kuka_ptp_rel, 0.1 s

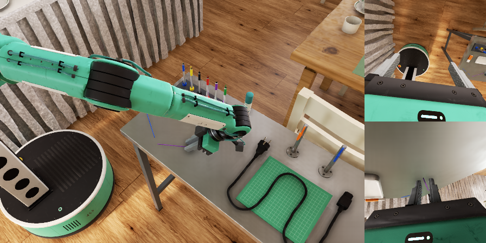R joints -66 107 13 59 147 -92 17, 355 -694 16, -37 57 -73, -83 -55 0, 17. L joints 101 -4 -66 65 91 -115 73, 582 -114 392, 0 0 -100, 0 -100 0, 110. Torso joints 597. Camera -11 -1045 821, 42 43 -80, 66 -75 -5

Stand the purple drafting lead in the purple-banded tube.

R: PTP_REL {A1 -0.35, A2 0.13, A3 0.13, A4 -0.20, A5 0.17, A6 -0.21, A7 -0.25}
R: GRIP(3.9)
L: PTP_REL {A1 0.01, A2 -0.02, A3 -0.01, A4 -0.05, A5 -0.01, A6 0.00, A7 -0.03}
